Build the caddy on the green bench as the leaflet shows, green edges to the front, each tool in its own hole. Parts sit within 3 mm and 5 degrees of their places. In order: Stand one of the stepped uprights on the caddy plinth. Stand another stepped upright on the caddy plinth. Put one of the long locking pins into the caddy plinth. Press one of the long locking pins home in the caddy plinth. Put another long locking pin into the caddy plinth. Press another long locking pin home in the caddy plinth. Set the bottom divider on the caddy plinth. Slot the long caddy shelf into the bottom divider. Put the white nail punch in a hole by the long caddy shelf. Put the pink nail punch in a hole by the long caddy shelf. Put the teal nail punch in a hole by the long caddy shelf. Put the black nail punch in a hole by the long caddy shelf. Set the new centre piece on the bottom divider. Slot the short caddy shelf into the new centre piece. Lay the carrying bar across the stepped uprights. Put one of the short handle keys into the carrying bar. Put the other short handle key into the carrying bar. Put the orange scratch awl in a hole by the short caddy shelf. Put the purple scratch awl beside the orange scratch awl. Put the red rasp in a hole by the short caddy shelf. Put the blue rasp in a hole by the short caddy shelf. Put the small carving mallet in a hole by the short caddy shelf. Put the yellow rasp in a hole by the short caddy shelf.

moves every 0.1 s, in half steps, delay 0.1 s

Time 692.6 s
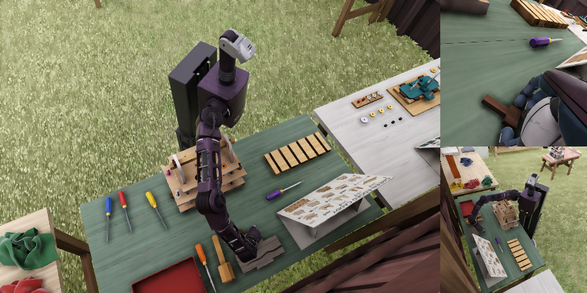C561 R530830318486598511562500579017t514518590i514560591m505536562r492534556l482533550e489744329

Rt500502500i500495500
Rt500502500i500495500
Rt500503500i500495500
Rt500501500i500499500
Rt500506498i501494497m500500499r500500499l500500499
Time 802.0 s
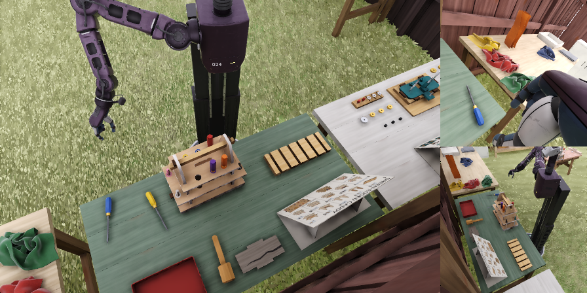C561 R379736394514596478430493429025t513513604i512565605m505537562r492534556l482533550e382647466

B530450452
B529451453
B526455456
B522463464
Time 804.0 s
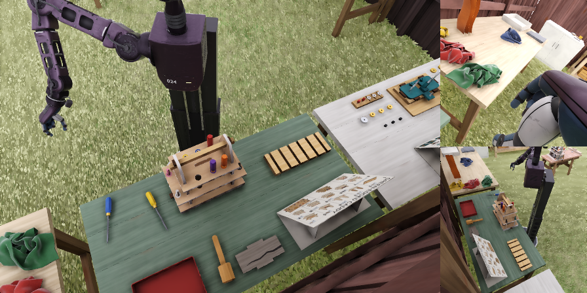C561 R338740397508597478417494445025t513513604i512565605m505537562r492534556l482533550e351650466

R538582450514508503500
R542588447512510504500
R545588451510512503500t500499500i500501500
R547588454508514502500
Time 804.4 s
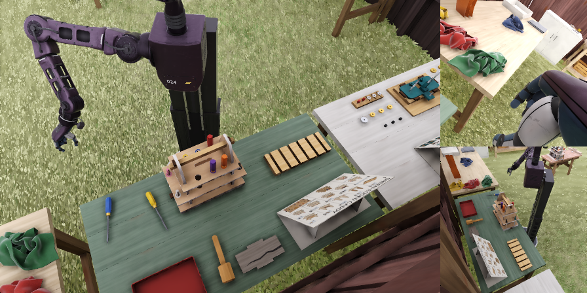C561 R345757388505599486413497450025t513513604i512566605m505537562r492534556l482533550e345669452

R551588456506514501500
R550588458503514499500
R549590460501516498500
R551590461498516499500
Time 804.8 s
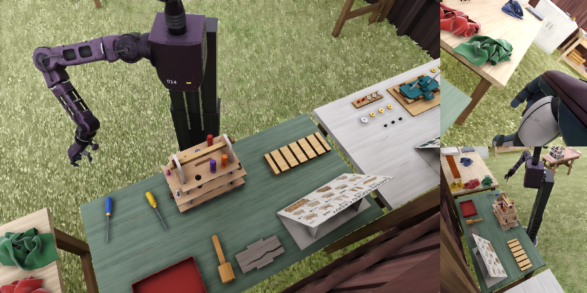C561 R356778378505599488408500461026t513512604i512566605m505537562r492534556l482533550e347689439

R553590462496518498500
R551588465493520496500
R551588465490520497500
R552586463488518496500e556582454
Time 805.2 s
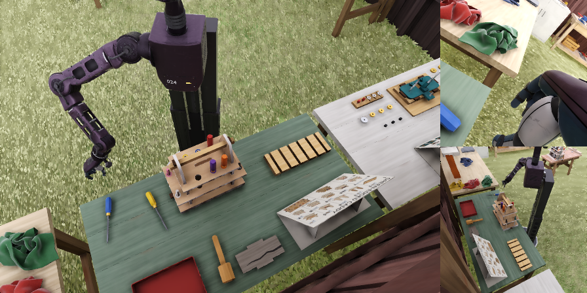C561 R365794372505598483404500472026t513512604i512566605m505537562r492534556l482533550e355708429

R553582462488518496500e562576457
R547564463487514498500e556562463
R538548470491510500500
R522526482494506499500
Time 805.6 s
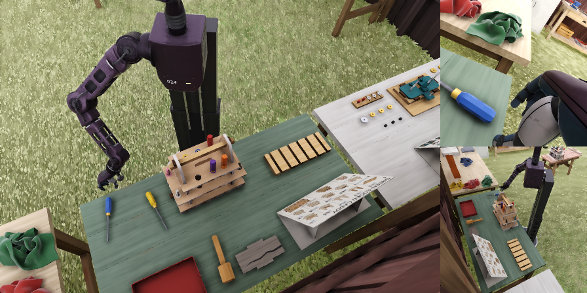C561 R374808364505597476402500481026t513512604i512566605m505537562r492534556l482533550e366721421

hold
R502500501
hold
hold
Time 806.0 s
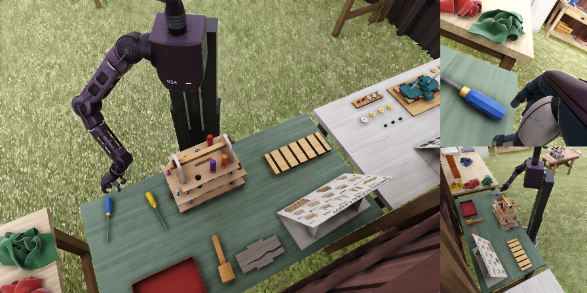C561 R375809363505597474402500483026t513512604i512566605m505537562r492534556l482533550e368722420

hold
R487512489
R471526481
R462536474502502501500
R463536475
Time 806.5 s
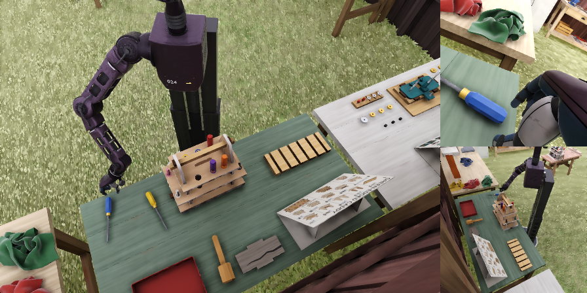C561 R371813361505597475402500482026t513512604i512566605m505537562r492534556l482533550e370724418

R474536480
R485534490499502502500
R493530496
R497528501
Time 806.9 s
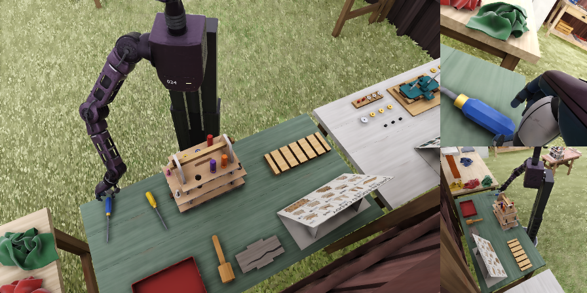C561 R366820357504597475401500484026t513512604i512566605m505537562r492534556l482533550e376728415

R502524501
R502520501
hold
R502504501
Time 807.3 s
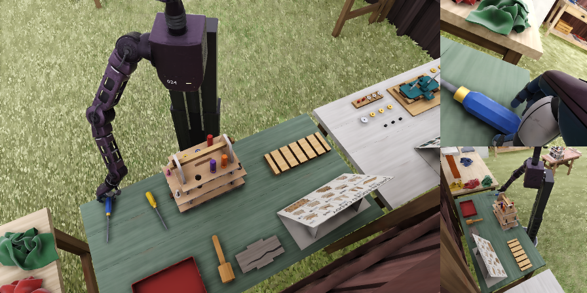C561 R365825357504597475401500484026t513512604i512566605m505537562r492534556l482533550e381731414

hold
Rt500505500i500495500
hold
Rt500505500i500495500
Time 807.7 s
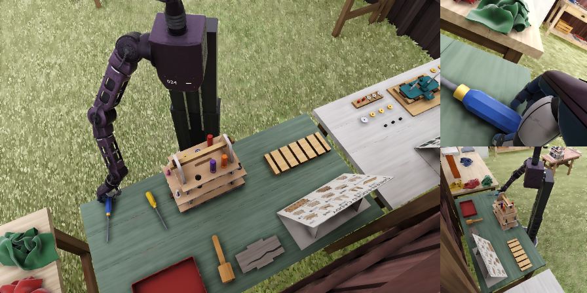C561 R365825357504597475401500484022t513516604i513563605m505537562r492534556l482533550e381731414

Rt500504500i500495500
Rt500504500i500495500
Rt500504500i500495500
Rt500504500i500495500
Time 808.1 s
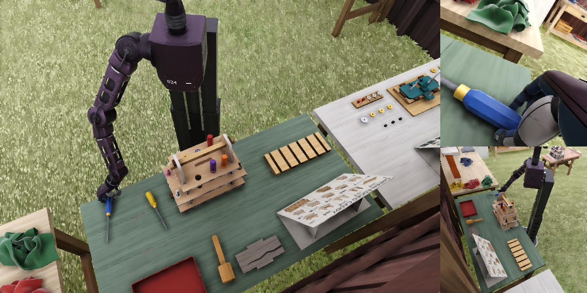C561 R365825357504597475401500484014t513520604i513558605m505537562r492534556l482533550e381731414

Rt499504500i500494500
Rt500501500i500498500
Rt500505499i501494498m500500499r500500499l500500499
Rt501507498i501493497m500500497r500500497l500500498
Rt501509498i501492498
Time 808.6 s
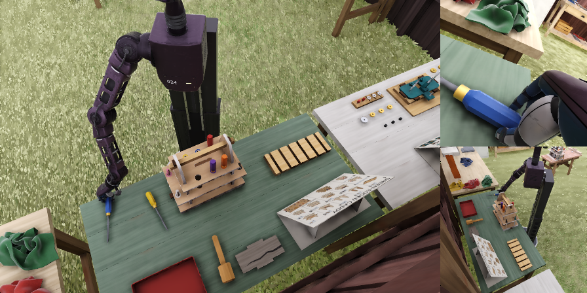C561 R365825357504597475401500484012t513521605i513555605m505537561r492534555l482533549e381731414

Rm500500497l501500498
Rm500500497r499500498l501500498
Rt500508498i501492498r499500498
hold
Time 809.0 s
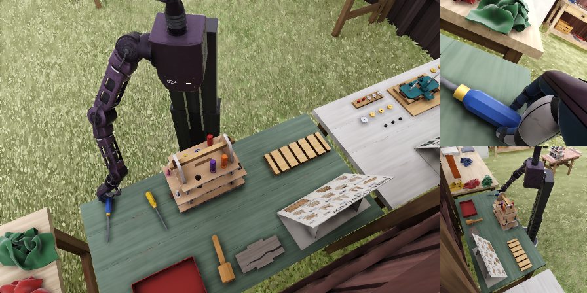C561 R365825357504597475401500484011t513522604i513555605m505537557r491534551l483533547e381731414

R503488499m500500498r500501498l500501499
R504468497498500499500
R501444494494500499500e452466512
R503430490492500498500r500501499l500501499e446458513
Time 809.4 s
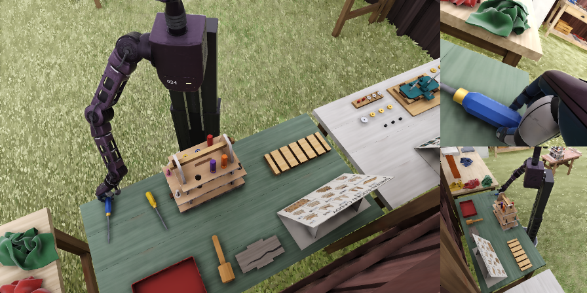C561 R366819356504596473401500484011t513522604i513555605m505537555r492535550l482534546e376728416

R504424487489500499500e448458514
R506422483487500498500e454462515
R504422482486500497500e459462515
R504422482486500497500e462462514
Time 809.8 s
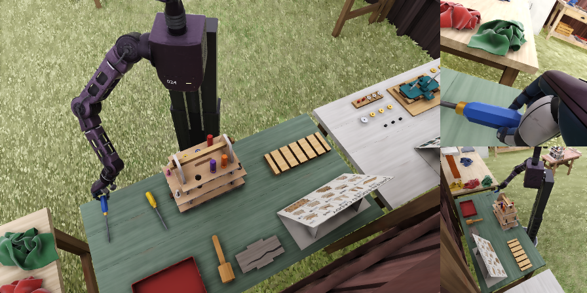C561 R366804353505594465401499484011t512522604i513555605m505537555r492535549l482534545e366720418

R504424482486498497500
R506426479486498497500
R506428479486500497500
R507430477484500496500t502507499r500500499
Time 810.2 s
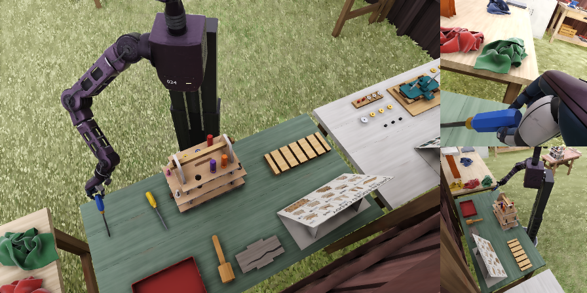C561 R367787348507589455401500484011t512522604i513555605m505537555r492535549l482534545e360713421

R505434476481500497500
R507434472481500497500
R506438474481500497500e487476500
R506442474484500496500
